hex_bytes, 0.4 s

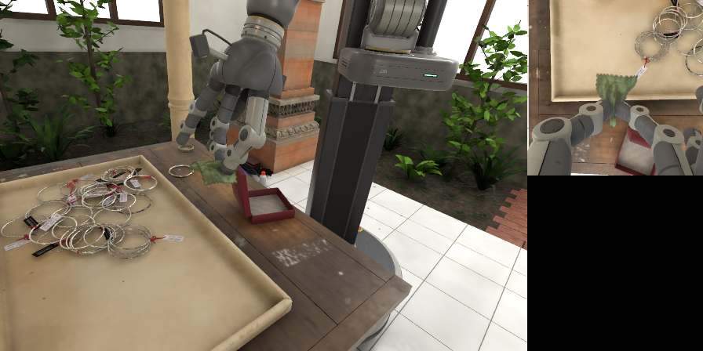R -45 191 420, -24 93 -29, -58 11 81, 0, tips 0 -15 176, 30 105 171, 0 8 179, -30 105 171. Camera 366, 4 46 89, 100 -8 0

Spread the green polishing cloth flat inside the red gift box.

3CE97C6567C0790939FF9800800800800800800800800800800800800
